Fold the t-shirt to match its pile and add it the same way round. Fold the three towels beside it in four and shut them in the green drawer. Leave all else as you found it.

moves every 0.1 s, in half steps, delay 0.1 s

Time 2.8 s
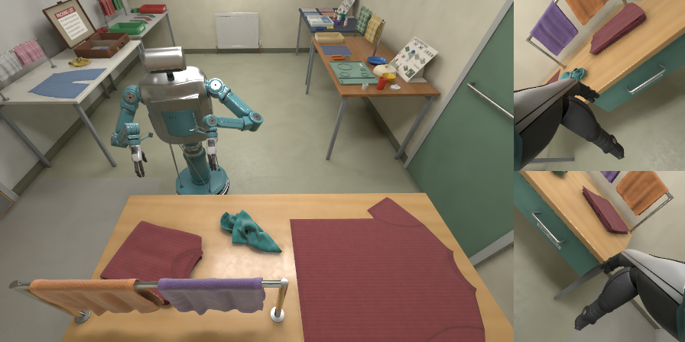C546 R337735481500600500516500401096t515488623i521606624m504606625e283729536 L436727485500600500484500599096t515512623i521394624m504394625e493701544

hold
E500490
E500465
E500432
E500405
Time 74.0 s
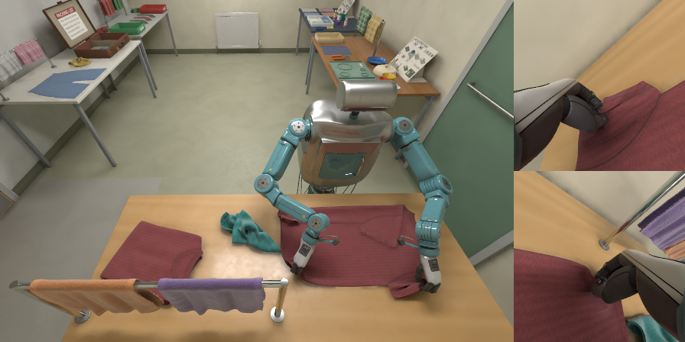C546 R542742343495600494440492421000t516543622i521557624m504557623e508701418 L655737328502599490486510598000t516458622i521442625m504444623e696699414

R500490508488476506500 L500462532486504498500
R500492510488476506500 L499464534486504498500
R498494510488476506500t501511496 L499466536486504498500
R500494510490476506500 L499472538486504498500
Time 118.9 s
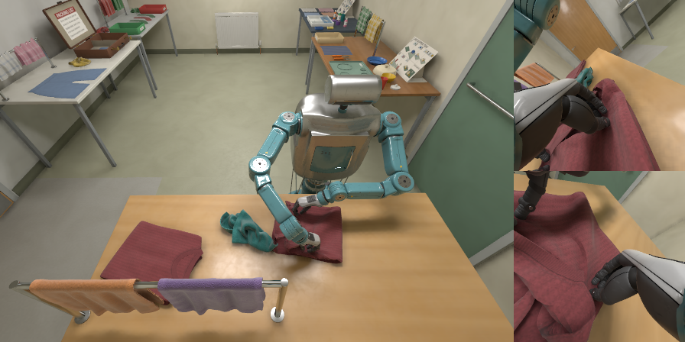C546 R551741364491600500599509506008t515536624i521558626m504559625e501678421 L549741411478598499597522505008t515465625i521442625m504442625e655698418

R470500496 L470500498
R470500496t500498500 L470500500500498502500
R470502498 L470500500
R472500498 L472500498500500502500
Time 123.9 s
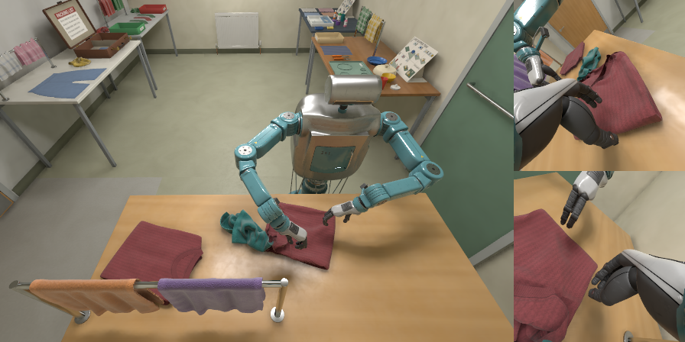C546 R536719359500600500594500467008t515535624i521558626m504559625e486669430 L585723387500600500600500506069t515495625i521411625m504411626e674680415

L464506492500512500500t500504500i500496500m500496500
L458508490500514500500
L454512488500518500500t500505500i500495500m500495500e440498492
L452518486498518500500t500503500i500497500m500497500
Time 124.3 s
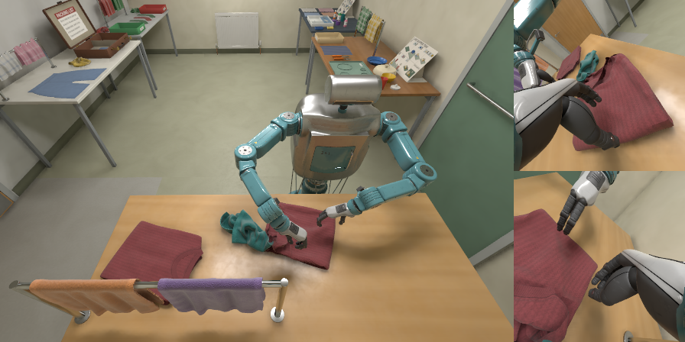C546 R536720359500600500594500467008t515535624i521558626m504559625e486669430 L576725385500600501600500496077t515499625i521407625m504407626e662680413

L454522488498518500500t500506500i500494500m500494500
L460526490500520500500t500503500i500497500m500497500
L464528490500520500500t500506500i500494500m500494500
L468530490498518500500t500503500i500497500m500497500e440502506
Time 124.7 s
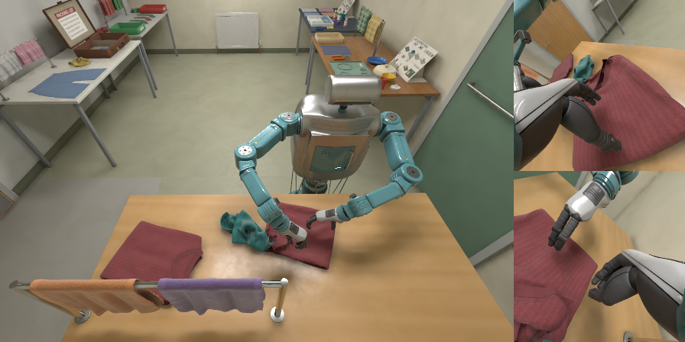C546 R536720359500600500594500467008t515535624i521558626m504559625e486669430 L568729383500600500599500484088t515505625i521401625m504402626e651682413

L472532492498514500500t500504499i500496499m500495499e450496508
L480532494500510500500t501503499e456498508
L486528494500508500500m500497500e464502510
L490524494498506500500
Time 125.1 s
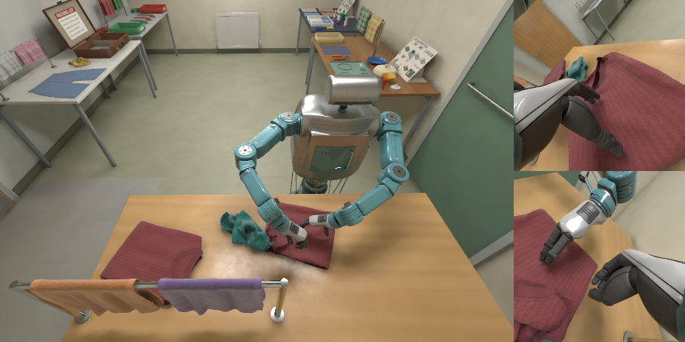C546 R536719359500600500594500467008t515535624i521558626m504559625e486669430 L562736381500600500596500473096t515509624i521397625m504397625e640682415

L494514498
hold
hold
hold
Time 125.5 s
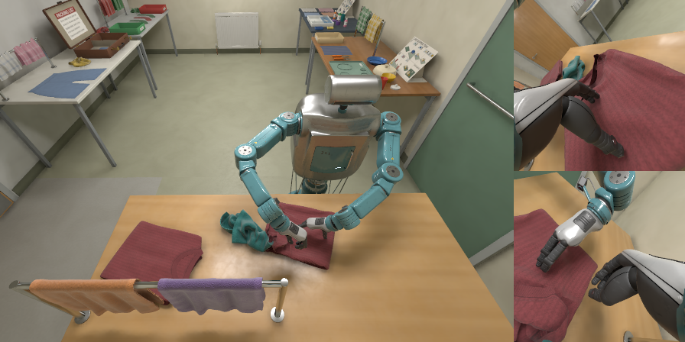C546 R536720359500600500594500467008t515535624i521558626m504559625e486669430 L561739380500600499595500470096t516511623i521396625m504395625e636683416

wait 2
L500504500
L500506500
L500506500
L500506500
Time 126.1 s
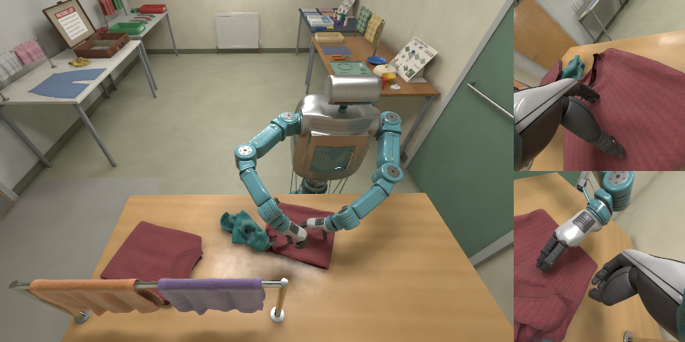C546 R536720359500600500594500467008t515535624i521558626m504559625e486669430 L561740380500600499595500470096t516511623i521396625m504395625e636683416

L500506500
L500506500
L500506500
L500506500
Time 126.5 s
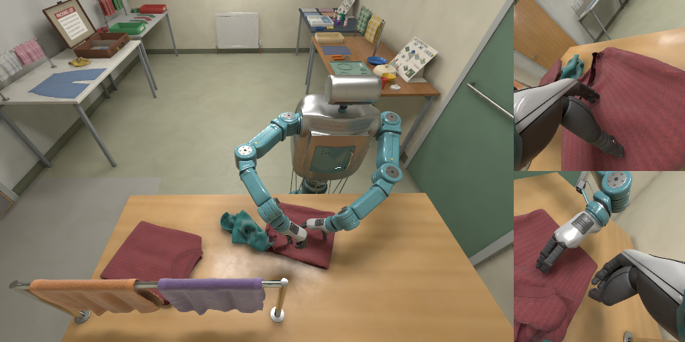C546 R536720359500600500594500467008t515535624i521558626m504559625e486669430 L561741380500600499595500470096t516511623i521396625m504395625e635684416

L500506500
L500506500
L500506500
hold
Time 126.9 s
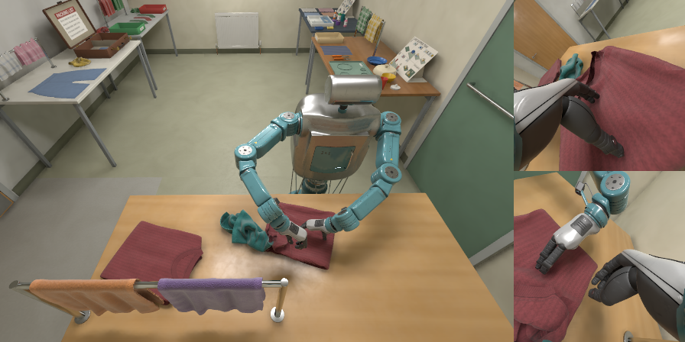C546 R536719359500600500594500467008t515535624i521558626m504559625e486669430 L561742380500600499595500470096t516511623i521396625m504395625e635685416

L500504500m501501499
L502504500
L506504500m501501500
L514504500502498500500
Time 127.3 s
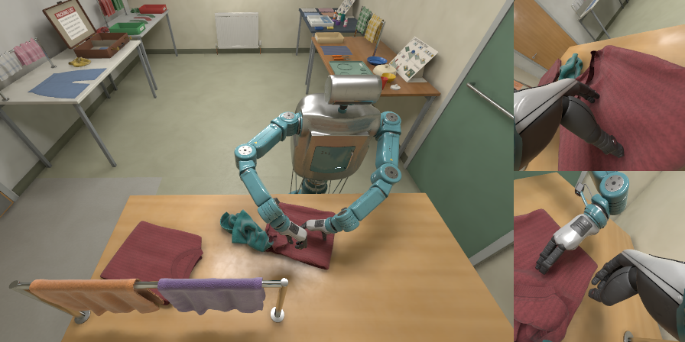C546 R536720359500600500594500467008t515535624i521558626m504559625e486669430 L561743380500600499595500470096t516511623i521396624m504395624e636685416

L522504498
L526504498500496500500
L530504500
L532504500500496498500m500503501
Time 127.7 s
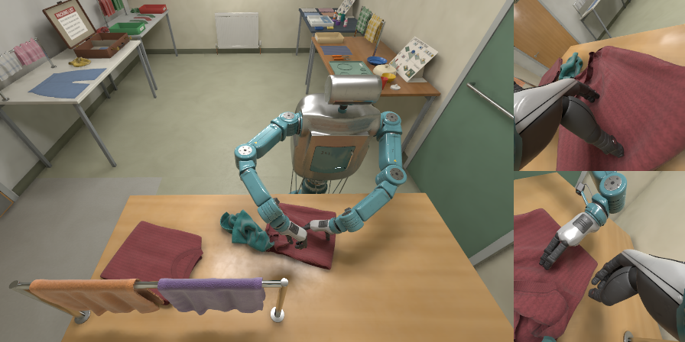C546 R536720359500600500594499467008t515535624i521558626m504559625e486669430 L566743380499600500596501472096t516511623i521396624m505394625e643686415

L532506500
L530506500500496498500m500504501
L530506500500496498500m500505501
L530506500502496498500
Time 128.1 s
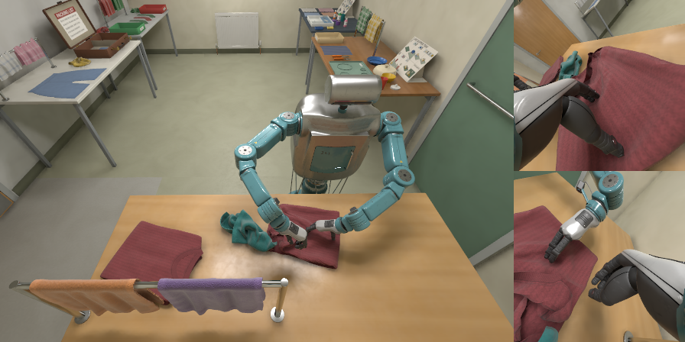C546 R536719359500600500594499467008t515535624i521558626m504559625e486669430 L571743380499600500597501475096t516511623i521396624m504393625e649687414

L530506500502492498500m500506501
L530506500500488498500
L530506500500484496500m500507501
L528506500500482496500
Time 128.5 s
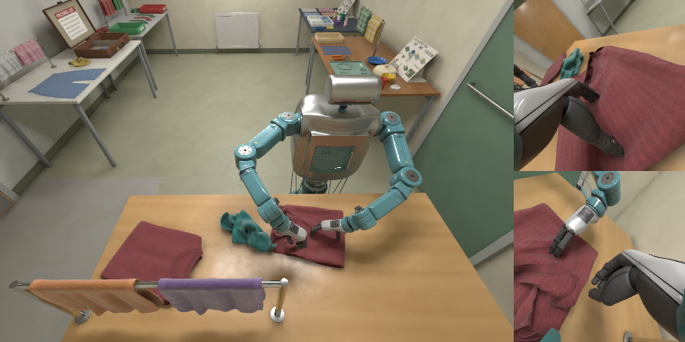C546 R536719359500600500594499467008t515535624i521558626m504559625e486669430 L577744380498600500598502481096t516511623i521396624m504394625e657688414

L528506500500480498500
L528506500500480498500m499507502
L526506500502478496500
L526506500502478496500m499507502
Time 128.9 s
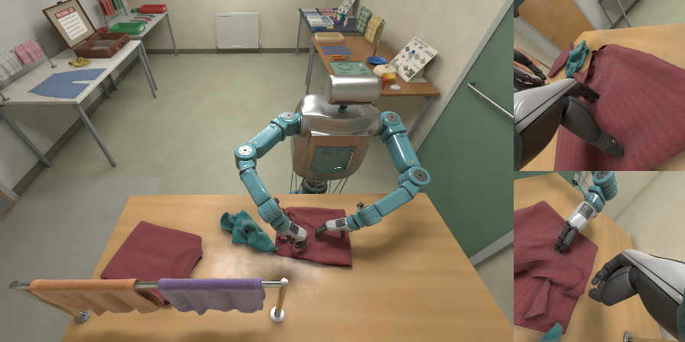C546 R536719359500600500594499467008t515535624i521558626m504559625e486669430 L582744381498600500600502496096t516511623i521396624m504394625e666688415

L526508500500480496500
L526508500500480496500m500508501
L526506502502478496500
L526506502502478496500
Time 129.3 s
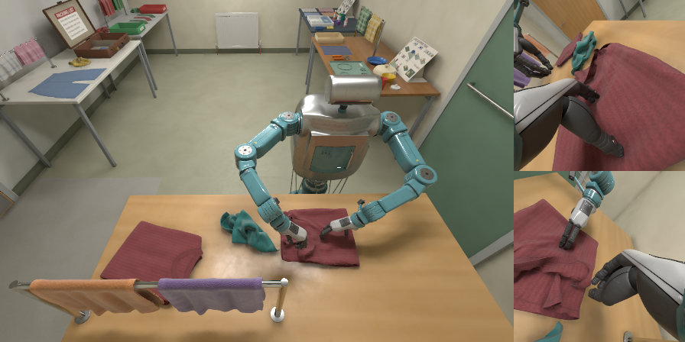C546 R536719359500600500594499467008t515535624i521558626m504559625e486669430 L587744381499600500599501511096t516511623i521396624m504395625e673687416

L522508502500480498500
L520508500500484498500
L516506500502486496500m499506501
L512506500502490496500
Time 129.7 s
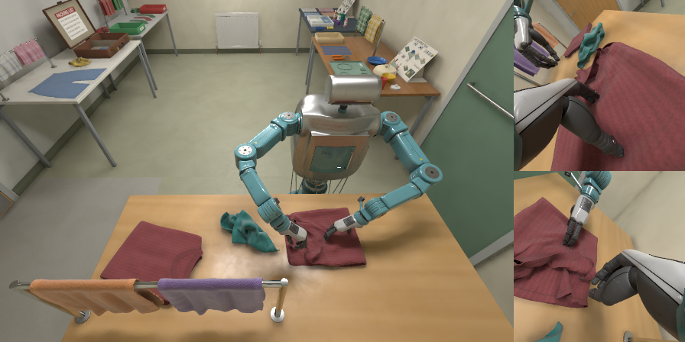C546 R536719359500600500594499467008t515535624i521558626m504559625e486669430 L591744382498600499597502523096t516511623i521396624m505396625e678686417

hold
L504508500
Lm499505501
hold
Lm499504501
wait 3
Lm499504501
Lm499503501
hold
R508500498500498500500
R520502498500494500500e512492490
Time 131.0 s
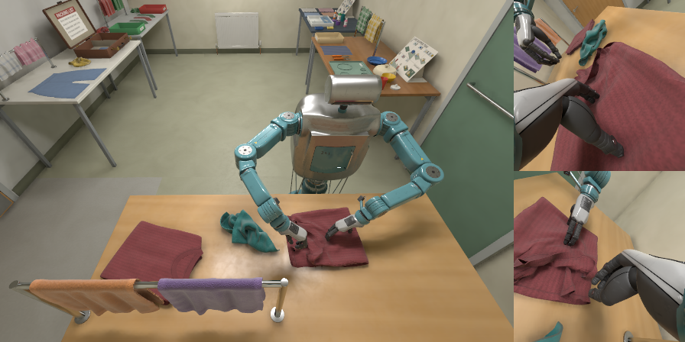C546 R536719359500600500594500467008t515535624i521558626m504559625e487669430 L592744382498600499597502526096t516511623i521396624m504396625e680686418

R534502496500490500500
R544504494500486502500
R552508494500484502500
R558510492500482500500 Lm499503501
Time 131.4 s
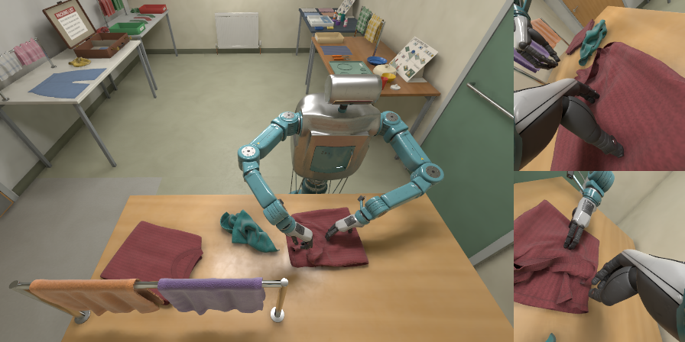C546 R543720358500600500597500474008t515535624i521558626m504559625e491668426 L592744382498600499597502526096t516511623i521396624m504396625e680686418

R558512494500480500500t500501500i500498499
R556514494500478500500t500505499i500495499m500499500
R552516494500480500500t500501500i500498499m500501500
R550520496500482500500t500504499i500497499m500499500
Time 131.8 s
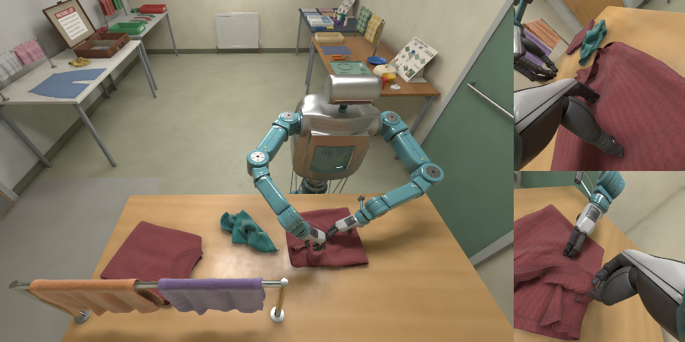C546 R555722357500600500599500488006t515536624i521557625m504558625e501670420 L592744382498600499597502526096t516511623i521396624m504396626e680686418

R548528498500484500500t500498501i500502501
R546536498500486500500 Lm498502500
R538544498500490500500
R524546498500494500500i500501500
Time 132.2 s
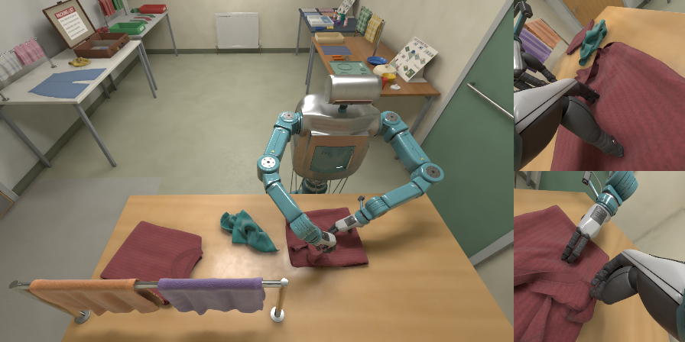C546 R566729356500600500600500502006t515536624i521557626m504558625e513675416 L592744382498600499597502526096t516511623i521396624m504396625e680686418

R512540498500496500500
R504532500
R500522500 Lm499502501
R500512500
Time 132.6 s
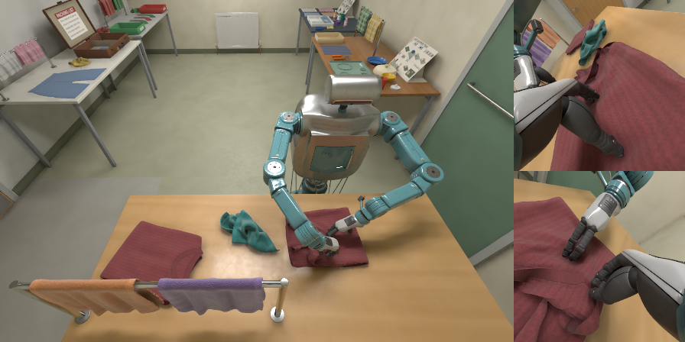C546 R569737356500600500600500504007t515536625i521557626m504558625e516678415 L592744382498600499597502526096t516511623i521396624m504396625e680686418

hold
hold
Lm500502501
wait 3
R500502498
hold
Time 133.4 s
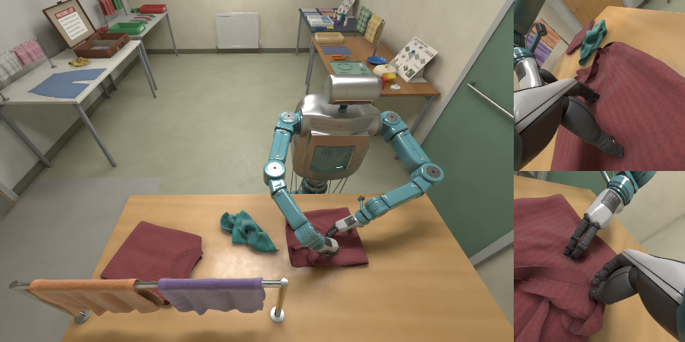C546 R569738356500600500600500504007t515536625i521557626m504558625e516679415 L592744382498600499596502526096t516511623i521396624m504396625e680686418

R500504500
hold
hold
R500502498
R500504498
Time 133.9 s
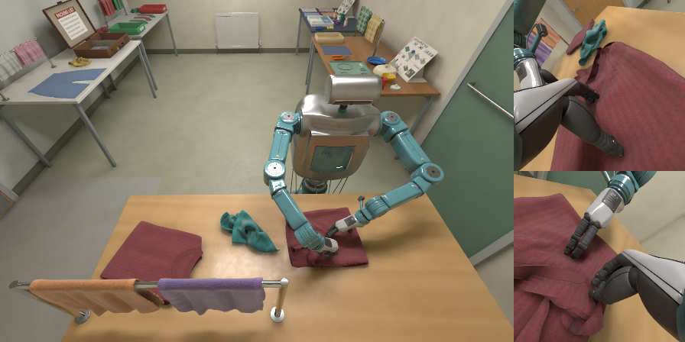C546 R569738356500600500600500504007t515536625i521557626m504558625e517679415 L592744382498600499596502526096t516511623i521396624m504396625e680686418

hold
R500502500
R500502500
R500504500
hold
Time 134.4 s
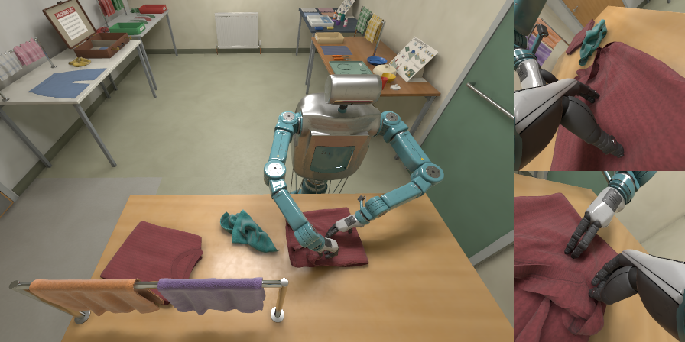C546 R569739356500600500600500504007t515536625i521557626m504558625e517679415 L592744382498600499596502526096t516511623i521396624m504396625e680686418

R498502498
R494502498
R488502498
R484504498
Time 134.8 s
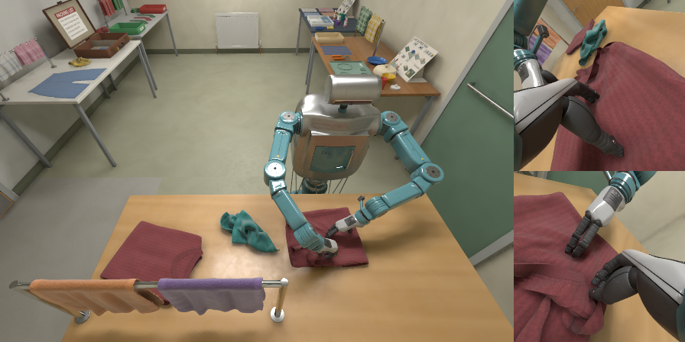C546 R568739356500600500600500504007t515536625i521557626m504558625e517679415 L592744382498600499596502526096t516511623i521396624m504396625e680686418

R482504498
R482502498
R480502498 Lm499503500
R480502498
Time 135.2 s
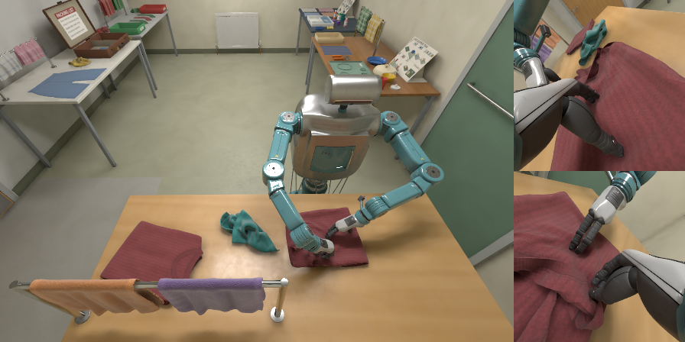C546 R565740356500600500600500504006t515536625i521557626m504558625e515679416 L592744382498600499596502526096t516511623i521396624m504396625e680686418

R480502496
R480502496 Lm499502501
R480504498
R480504498
